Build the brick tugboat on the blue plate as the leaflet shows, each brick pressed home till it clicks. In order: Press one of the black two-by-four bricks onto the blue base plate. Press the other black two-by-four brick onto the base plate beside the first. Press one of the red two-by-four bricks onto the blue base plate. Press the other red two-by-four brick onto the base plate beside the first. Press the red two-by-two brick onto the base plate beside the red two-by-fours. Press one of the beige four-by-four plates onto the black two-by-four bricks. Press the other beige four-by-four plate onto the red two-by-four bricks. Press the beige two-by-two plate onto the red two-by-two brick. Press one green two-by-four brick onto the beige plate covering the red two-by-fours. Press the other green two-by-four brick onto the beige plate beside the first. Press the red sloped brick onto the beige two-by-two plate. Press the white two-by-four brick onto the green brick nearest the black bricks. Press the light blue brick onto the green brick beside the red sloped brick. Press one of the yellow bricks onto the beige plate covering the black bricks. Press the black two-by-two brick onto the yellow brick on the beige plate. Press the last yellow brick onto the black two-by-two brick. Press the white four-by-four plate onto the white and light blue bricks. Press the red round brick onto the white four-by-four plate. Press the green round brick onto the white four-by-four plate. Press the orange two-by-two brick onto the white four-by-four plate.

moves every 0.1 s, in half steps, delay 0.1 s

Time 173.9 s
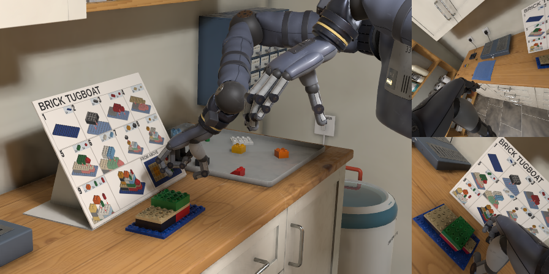C516 R492631623500600500402500521030t516516608i516578609m506543574r490540566l479539559e528553689 L535568513500600500598500520096t515512623i521394624m504394625r487393622l472396602e616544466

R551508594500442500500e583484622
R552508591500442500500e599486621
R553510590499442498500e614498610
R551510586499444498500e622504597
R547508584500446500500e620508577
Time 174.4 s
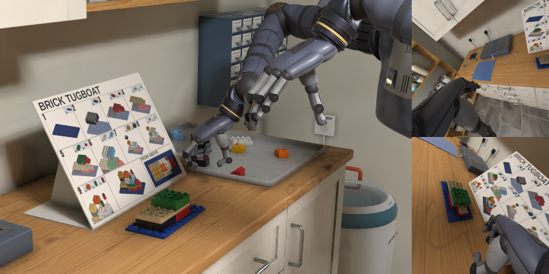C516 R506633648500600500406500467030t516516607i516578607m506543575r490540566l479539559e553550722 L535568514500600500598500520096t515512623i521394624m504394625r487393622l472396602e616544466

R540506577500452500500e605506556
R533506565500460500500
R530506557500462500500
R530506557502462499500
R530506557503462500500
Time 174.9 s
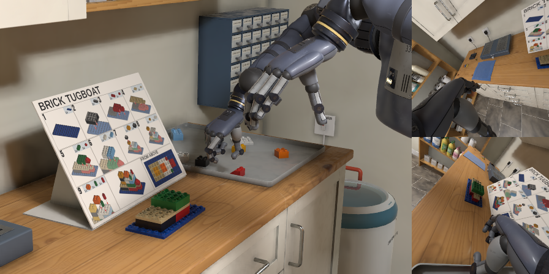C516 R517635667500600500426500432030t516516607i516578607m506543575r490540566l479539559e580551737 L535568514500600500598500520096t515512623i521394624m504394625r487393622l472396602e616544466

R531508559500462500500
R531512554500464500500
R528518546500468500500
R520518532500476500500
R508510514
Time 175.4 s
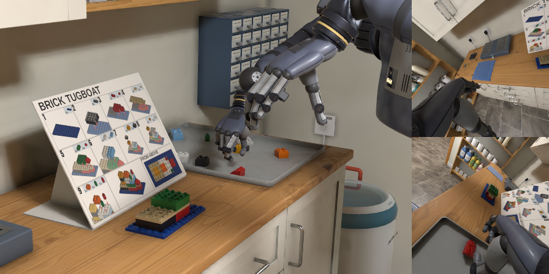C516 R524638681500600500451500413030t516516607i516578607m506543575r490540566l479539559e593553739 L535568514500600500598500520096t515512623i521394624m504394625r487393622l472396602e616544466

hold
hold
hold
R503524500t501505499i501495500
R504548502
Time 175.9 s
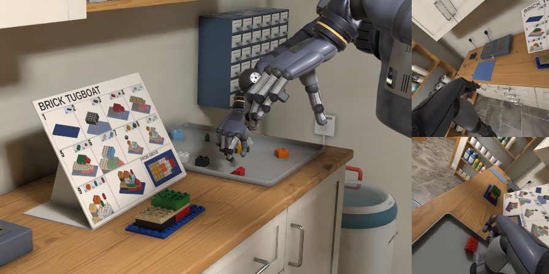C516 R525641682500600500453500412029t516516607i516578607m506543575r490540566l479539559e592553739 L535568514500600500598500520096t515512623i521394624m504394625r487393622l472396602e616544466

R501546502502500499500
R498528501t500504500i500495500
R500512500i500495500
R503504500i500495500
Ri500496500
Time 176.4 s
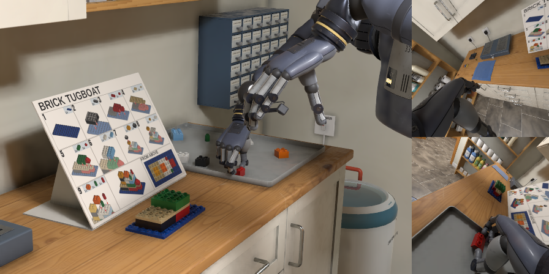C516 R525648682500600500453501412019t516522606i517570607m506543575r490540566l479539559e588552739 L535568514500600500598500520096t515512623i521394624m504394625r487393622l472396602e616544466

Rt501503500i501495500
hold
Rt500501499i500499499m500500499
Rt500505498i501495498m500500497r500500498l500500498
Rt500509497i501491496r500500497
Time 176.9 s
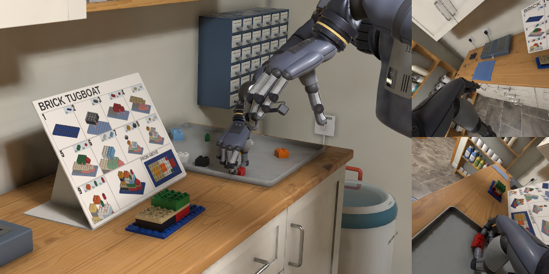C516 R525648682500600500453501412017t517524606i517567607m506543574r490540566l479539559e588552739 L535568514500600500598500520096t515512623i521394624m504394625r487393622l472396602e616544466

Rt501510497m500500497l500500497
Rt501511497i502488496m500500497r500500497
R500496500i502488495m500500497r500500497l500500498
R498470497500502500500m500500497l500501498
R493446490500508500500t500511496m500500497r500500497l501501498
